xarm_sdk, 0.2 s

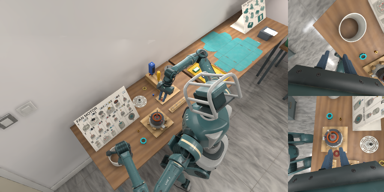R 362 -67 992, 0 44 -90, 100 -1 0, 21. L 320 414 961, 0 0 -100, 39 -92 0, 43. Base. Camera -11 625 2147, 35 -46 -82, -83 -56 -4
right.set_servo_cartesian([362.1, -67.2, 992.5, 179.9, -26.2, 89.6])
right.set_gripper_position(162)
left.set_servo_cartesian([320.2, 413.9, 960.8, -179.9, 0.0, 22.8])
left.set_gripper_position(330)
base.move(0.0, 0.0, 0.0)

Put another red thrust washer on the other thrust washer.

right.set_servo_cartesian([350.6, -14.6, 1008.9, 179.9, -26.2, 89.6])
right.set_gripper_position(153)
left.set_servo_cartesian([320.2, 413.9, 960.6, -179.9, 0.1, 22.8])
base.move(-0.1, 0.0, 0.0)
